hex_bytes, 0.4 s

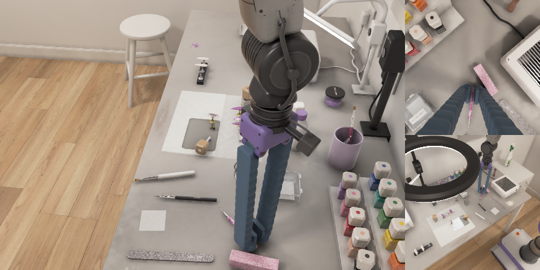R 101 685 480, -1 100 0, -82 -1 -58, 8. Camera 720, 0 66 75, 100 0 0

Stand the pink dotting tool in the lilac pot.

8077FF871800800800F3D
